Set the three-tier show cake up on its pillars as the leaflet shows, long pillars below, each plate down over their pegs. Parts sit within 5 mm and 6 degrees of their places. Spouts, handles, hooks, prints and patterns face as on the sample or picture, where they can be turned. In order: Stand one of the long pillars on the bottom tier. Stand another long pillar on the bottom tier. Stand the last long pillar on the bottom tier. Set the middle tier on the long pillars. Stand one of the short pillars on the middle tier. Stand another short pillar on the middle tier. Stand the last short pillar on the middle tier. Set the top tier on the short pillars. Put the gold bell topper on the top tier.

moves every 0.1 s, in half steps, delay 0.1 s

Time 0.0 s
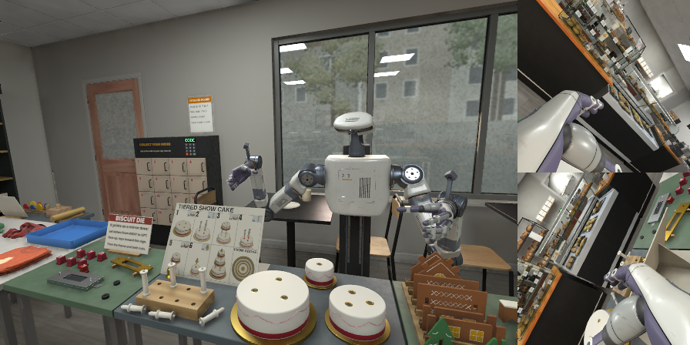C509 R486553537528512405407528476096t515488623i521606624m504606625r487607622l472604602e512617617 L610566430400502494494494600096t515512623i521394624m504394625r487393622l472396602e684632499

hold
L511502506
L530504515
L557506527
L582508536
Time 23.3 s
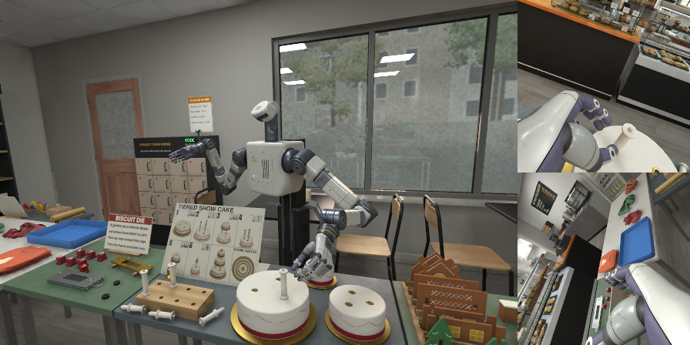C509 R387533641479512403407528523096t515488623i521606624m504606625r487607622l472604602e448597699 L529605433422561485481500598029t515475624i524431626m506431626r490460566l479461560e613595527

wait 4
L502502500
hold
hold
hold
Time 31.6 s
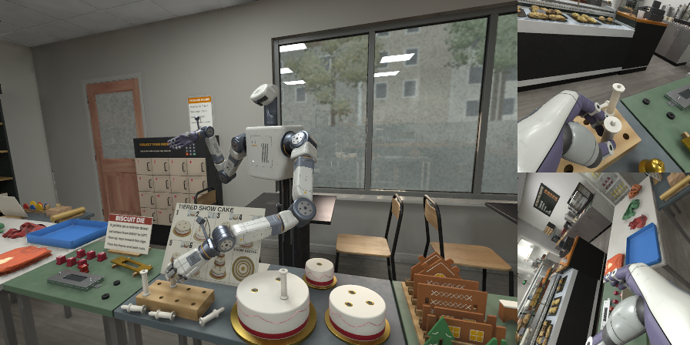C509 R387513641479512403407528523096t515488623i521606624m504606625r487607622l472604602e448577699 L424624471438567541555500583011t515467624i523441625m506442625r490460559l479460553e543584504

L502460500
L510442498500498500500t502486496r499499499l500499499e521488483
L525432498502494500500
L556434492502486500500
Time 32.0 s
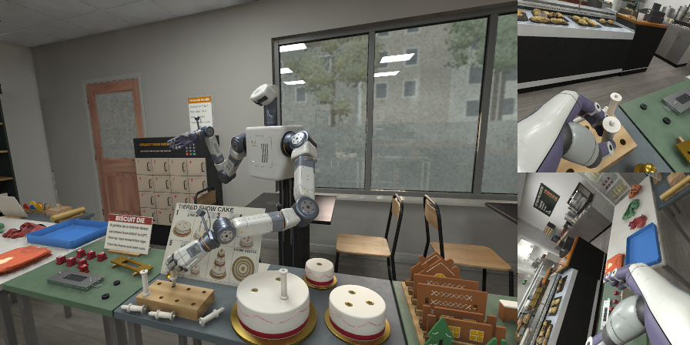C509 R387513641479512403407528523096t515488623i521606624m504606625r487607622l472604602e448577699 L426613470437567540554500584011t515467624i523441625m506442625r490458557l478458552e547583501

L584440490500478500500r500499499l500500499
L601448489500476500500
L603450487500476500500
L605460485500476500500
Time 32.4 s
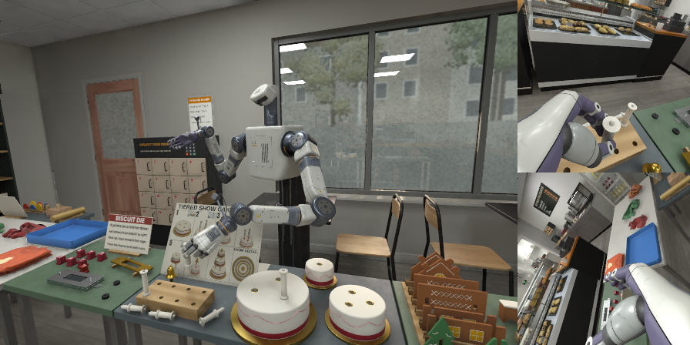C509 R387513641479512403407528523096t515488623i521606624m504606625r487607622l472604602e448577699 L446601467431567528538500592011t515467624i523441625m506442625r490458556l478458551e566584503

L607468486502476500500
L609474486502476500500
L611478486500476500500
L612482484500476500500
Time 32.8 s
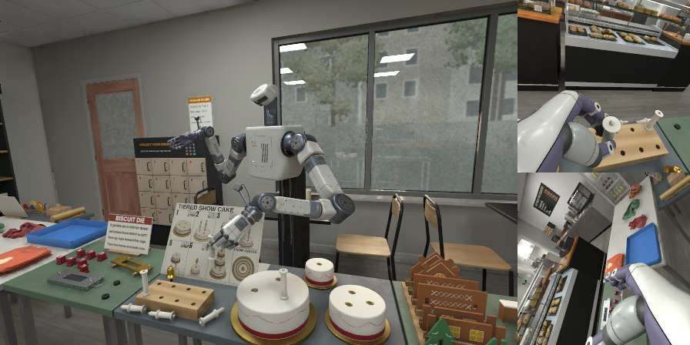C509 R387513641479512403407528523096t515488623i521606624m504606625r487607622l472604602e448577699 L469595463427567516521500598011t515467624i523441625m506442625r490458556l478458551e586582508

L612484484500478500500
L610488484500476500500
L612494484500474498500e580474548
L611504486502474498500e572480559
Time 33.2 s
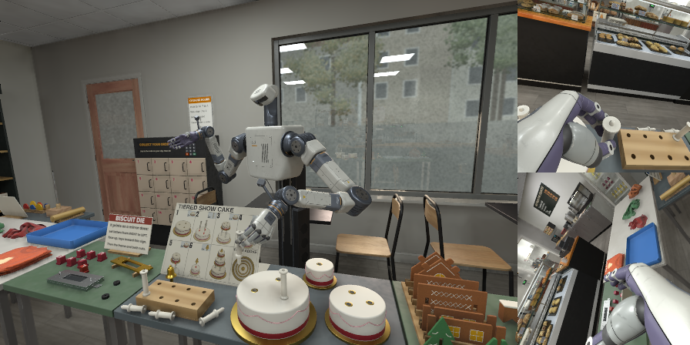C509 R387513641479512403407528523096t515488623i521606624m504606625r487607622l472604602e448577699 L492592459426567502503500600011t515467624i523441625m506442625r490458556l478458551e604576516

L611514486500474500500e560492572
L605524485500472500500e547504580
L593530487500474500500e531508575
L558536492500484500500
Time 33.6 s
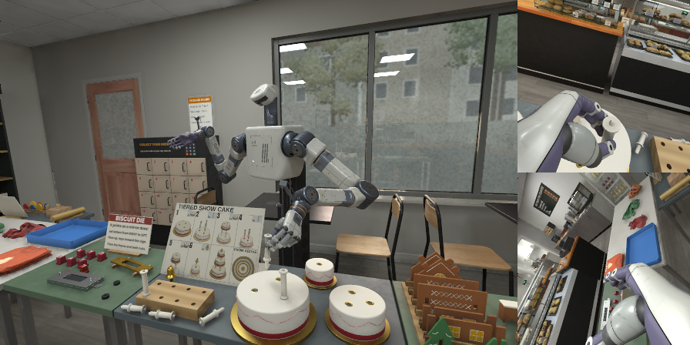C509 R387513641479512403407528523096t515488623i521606624m504606625r487607622l472604602e448577699 L514596456426567488484500599011t515467624i523441625m506442625r490458556l478458551e615576532

L525540496
L507526497500498500500
hold
hold
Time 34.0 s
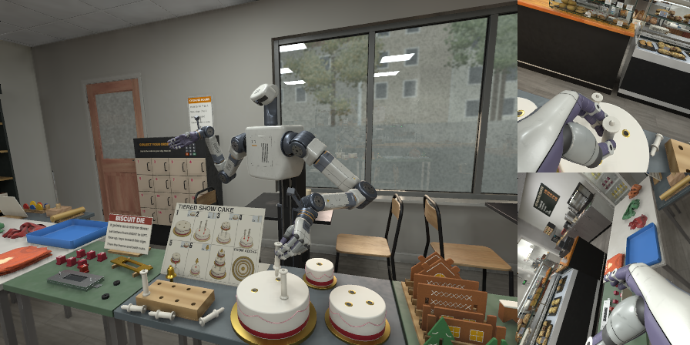C509 R387513641479512403407528523096t515488623i521606624m504606625r487607622l472604602e449577699 L518601455427567486481500598011t515467624i523441625m506442625r490458556l478458551e615578536

L500500502
L500500502500500498500
L500502500501500496500
L498502500499500494500
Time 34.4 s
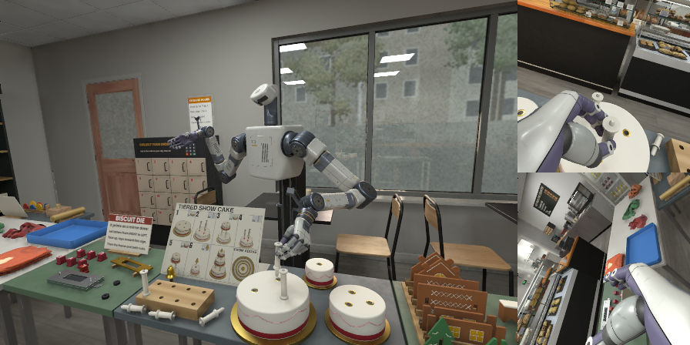C509 R387513641479512403407528523096t515488623i521606624m504606625r487607622l472604602e449577699 L518601455428568486481500598011t515467624i523441625m506442625r490458556l478458551e615577536

L498504500497500493500
L498506502497500493500
L500508502499500494500t500486496i500506498r500499500
L500508502499500496500
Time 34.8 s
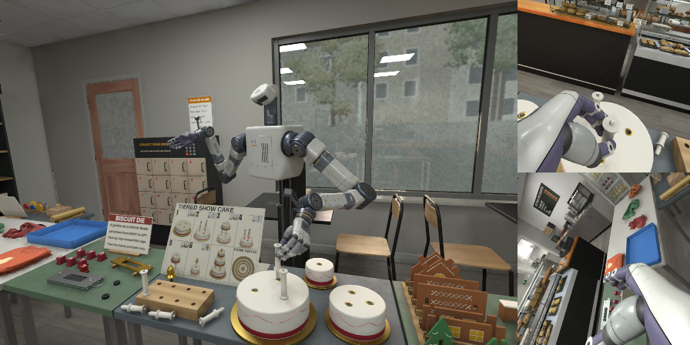C509 R387513641479512403407528523096t515488623i521606624m504606625r487607622l472604602e449577699 L518603455431571485481502598011t515467624i523441625m506442625r490457556l478458551e614578535

L500510500
L500512500500500498500
L500508500
hold
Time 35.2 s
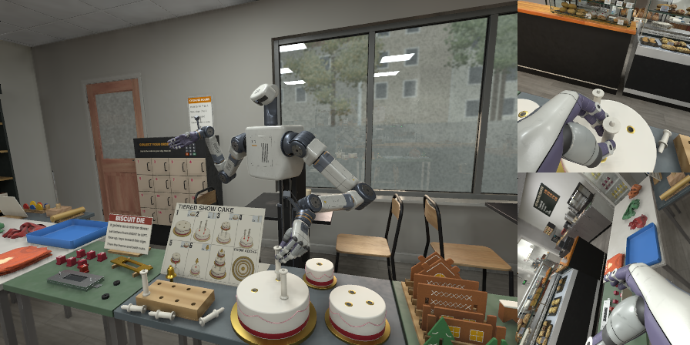C509 R387513641479512403407528523096t515488623i521606624m504606625r487607622l472604602e449577699 L518605455432572485481503598011t515467624i524441625m506442625r490457556l478458551e613579536

hold
L500510500
L500520500
L500524500
L500526500
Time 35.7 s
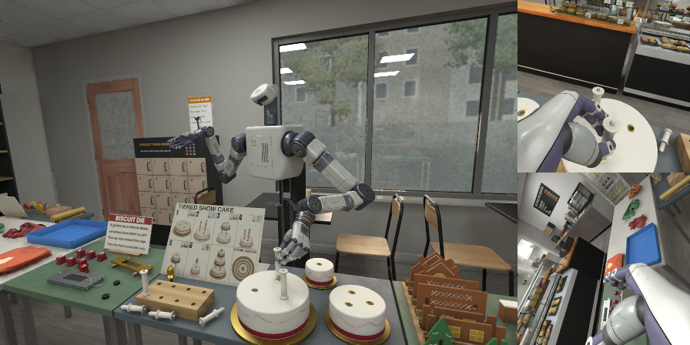C509 R387513641479512403407528523096t515488623i521606624m504606625r487607622l472604602e449577699 L518607455432572485481503598011t515467624i524441625m506442625r490457556l478458551e612580537

L500524500
L500522500e497506504
L500520500e498504502
L500518500e498504502
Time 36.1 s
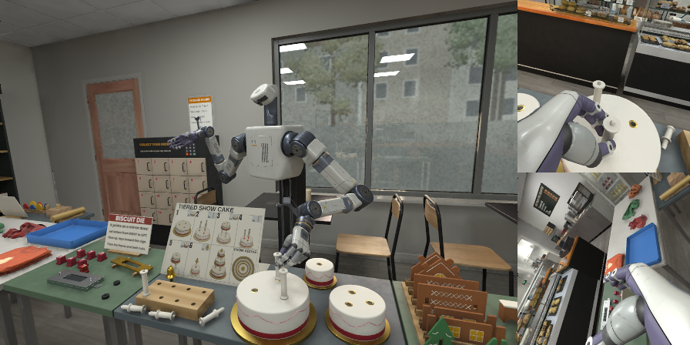C509 R387513641479512403407528523096t515488623i521606624m504606625r487607622l472604602e448577699 L517611455432572485481503598011t515467624i524441625m506442625r490457556l478458551e612581538

hold
hold
L500504498
L500498500
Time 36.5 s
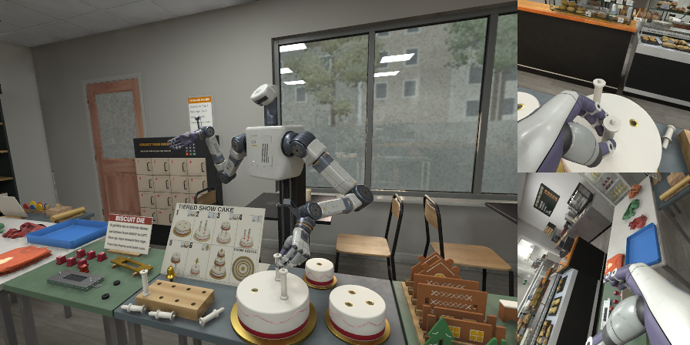C509 R387513641479511403407528523096t515488623i521606624m504606625r487607622l472604602e448577699 L518611455432571484481503598011t516467624i524441625m506442625r490457556l478458551e612581538

L500498500
hold
hold
Lt501490497i499505498m500506497
Lt500497499i499502499m500502499
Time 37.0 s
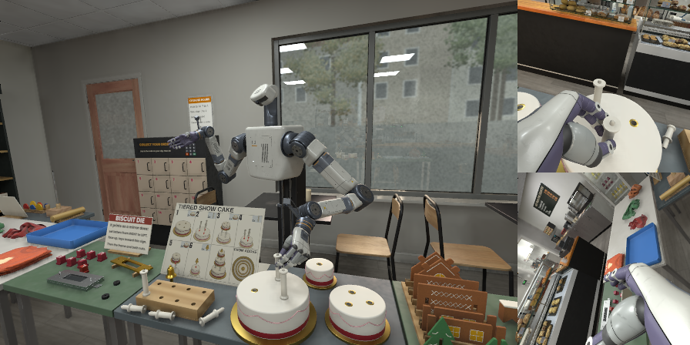C509 R387513641479512403407528523096t515488623i521606624m504606625r487607622l472604602e448577699 L518611455432572485481503598012t515468624i524441625m506441625r490457556l478458551e612581538

Lt500501500i500499500m500499500
Lt500503500i500497500m500497500
Lt500505500i500495500m500495500
Lt500508500i500492500m500489500r500502503l501501504
Lt500505500m500492500r500501503l500501503
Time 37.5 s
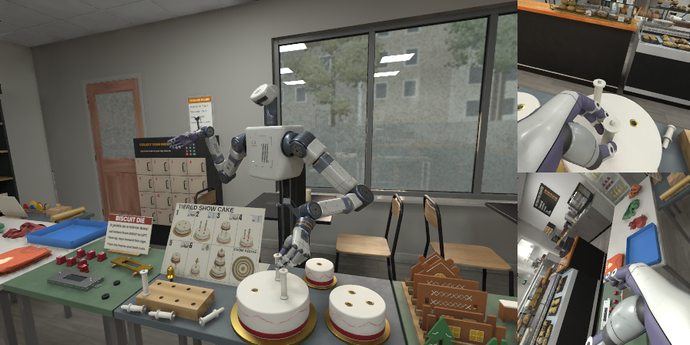C509 R387513641479512403407528523096t515488623i521606624m504606625r487607622l472604602e448577699 L518611455432572485481503598023t515473624i524435625m506435626r490457557l478459552e612581538

Lt500502500m500496500r500502506l501502506
Lr500501504l500501503
Li499500500l500500503
Lr500500502l500500502
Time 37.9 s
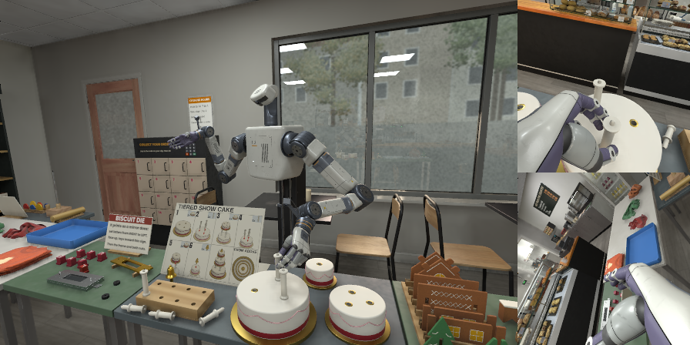C509 R387513641479512403407528523096t515488623i521606624m504606625r487607622l472604602e448577699 L518611455432572485481503598029t515475624i523431625m506431625r490459563l478460558e612581538

Lr500500502
Lr500500502
L502498500r500500502l501500501
L514486502
L525470506t500503500i500496500m500497500
L529454510496504497500
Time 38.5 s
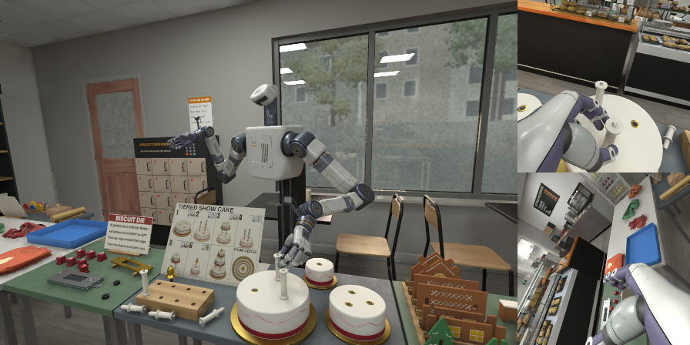C509 R387513641479512403407528523096t515488623i521606624m504606625r487607622l472604602e448577699 L520608456432572485481503598030t515476624i523430625m506430626r490459565l479460559e615579538

L523444511491508495500t500503500
L497450510483514489500e523464483
L469460507480520485500e507476465
L451466505476524482500e495484455
